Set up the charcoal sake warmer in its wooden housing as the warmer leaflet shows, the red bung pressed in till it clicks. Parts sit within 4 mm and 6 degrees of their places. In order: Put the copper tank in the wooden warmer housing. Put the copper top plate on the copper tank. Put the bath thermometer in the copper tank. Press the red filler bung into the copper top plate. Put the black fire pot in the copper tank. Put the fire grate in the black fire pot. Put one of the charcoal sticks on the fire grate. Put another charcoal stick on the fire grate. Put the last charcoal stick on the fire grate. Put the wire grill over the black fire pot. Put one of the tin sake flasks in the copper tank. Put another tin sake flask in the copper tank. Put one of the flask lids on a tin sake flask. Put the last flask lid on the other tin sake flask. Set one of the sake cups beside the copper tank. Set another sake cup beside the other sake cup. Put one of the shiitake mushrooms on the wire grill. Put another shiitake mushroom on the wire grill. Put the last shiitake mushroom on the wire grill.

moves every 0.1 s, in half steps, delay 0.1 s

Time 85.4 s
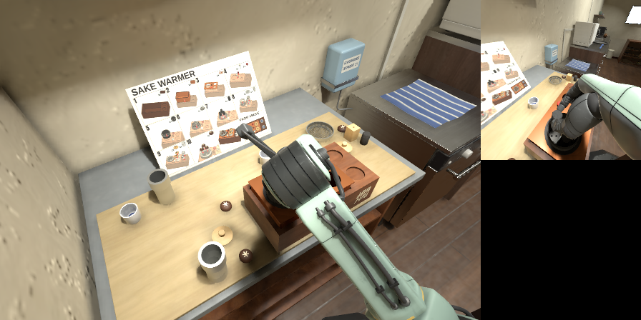C546 R516612349469586539576499564010t520536649i521575650m508555576r487552568e568613259

hold
R500502500496504499500
R499504498492508501500
R499506498
R500512500t503510497
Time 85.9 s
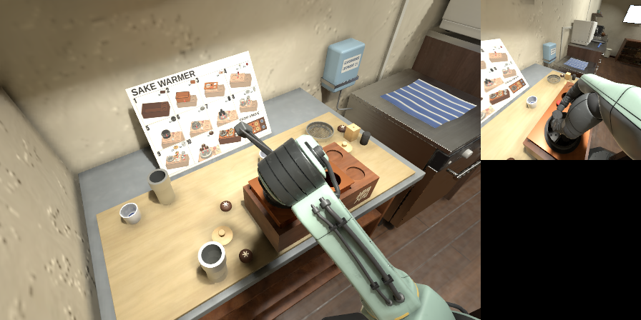C546 R516612349470588538578500562010t520536649i521575650m508555576r487552568e566612260

R500530500
R502546499
R500552500
R500548500
R500534500t500510498
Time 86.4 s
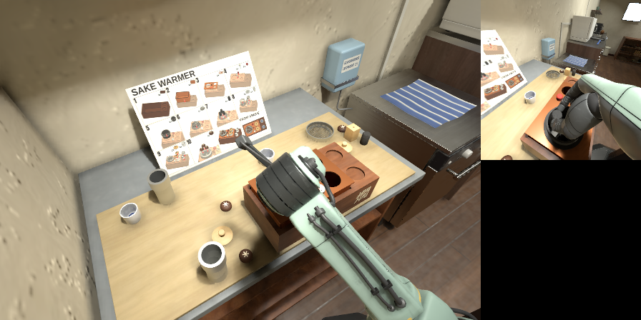C546 R516622349470588537579501562010t521536648i521575650m508555576r487552568e570613257

R502522499
R500510500
hold
hold
hold
Rt501508498i501493498
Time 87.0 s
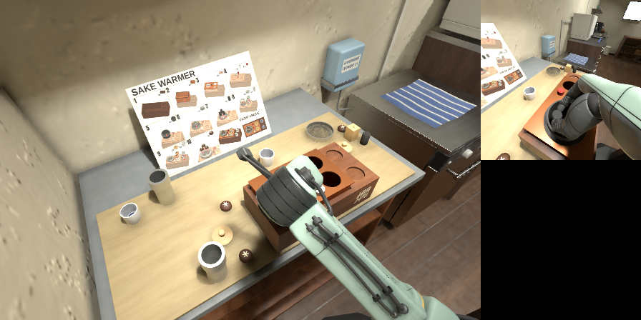C546 R516627349470588537579501562010t521535649i521575650m508555576r487552568e572613256

Rt500503499i500498499
Rt500499500i500501500
hold
Rt500499500
Rt500499500i500501500
Rt500498500i500502500
Rt500497500
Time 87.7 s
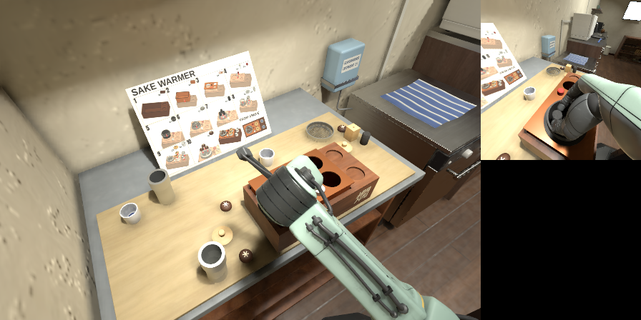C546 R516627349470588537579501562013t520534649i521577650m508555576r487552568e572613256

hold
R499496498t501496500
R499478498t500492500i499506500m500499503r500499503
R501460502t500488500i498509500m500499507r500499506
R510450512497500499500t500484500i499511500r500499506
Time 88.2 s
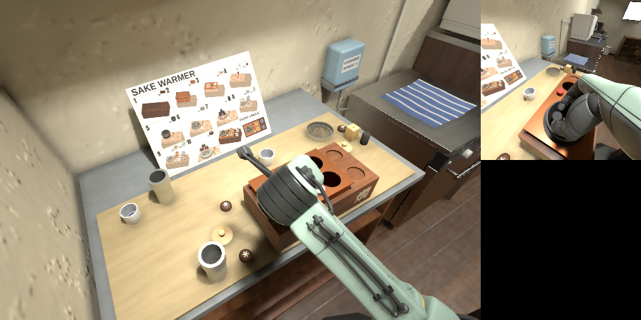C546 R516625349470588537579501562016t520532648i521580650m508554576r487552568e571613256

R524450524497498497500t499491500m500500507r500499506
R546462546492492488500t500498500i500504500m500500506r500498505
R567480565485486480500t500503501m500499506r500498505
R574490575484484476500
R577498576484484476500t500502500
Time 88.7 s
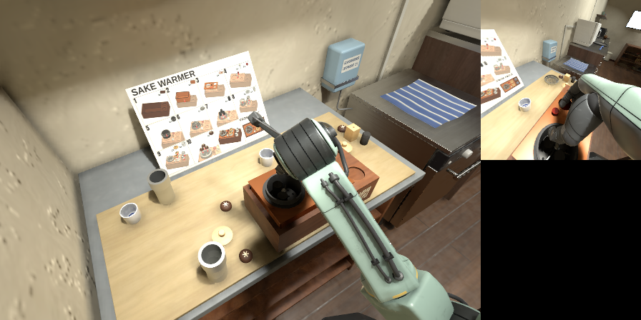C546 R526615358476592529575499566033t520520649i520591650m508553587r487549578e566612264

R576504575484484476500r500500501
R576506575485484473500
R576510575485484473500
R574512575486484475500
R574514575486484475500
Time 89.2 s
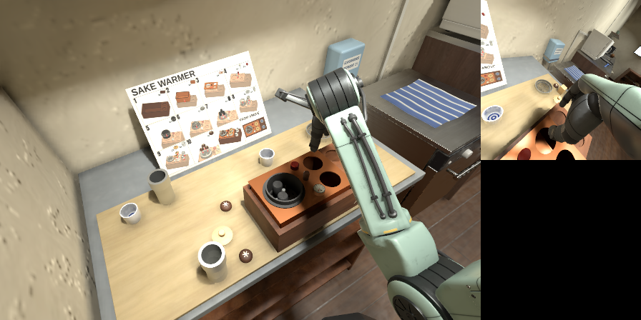C546 R547616379495599511562494578031t520522649i520591650m508552589r487549580e564608280

R574518575486484475500
R574520573486484475500
R573522571485484473500
R571524572485484473500
R571530572486484475500
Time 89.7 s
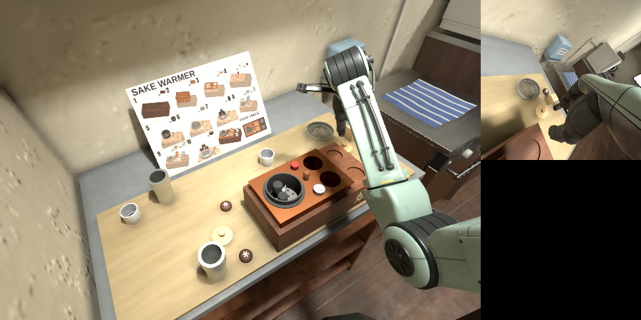C546 R569621398518598496548495588031t520522649i520591650m508552589r487549580e567602296

R570538570486484475500
R565544566486484477500
R549548549493490485500
R533548531500496494500
R515530514
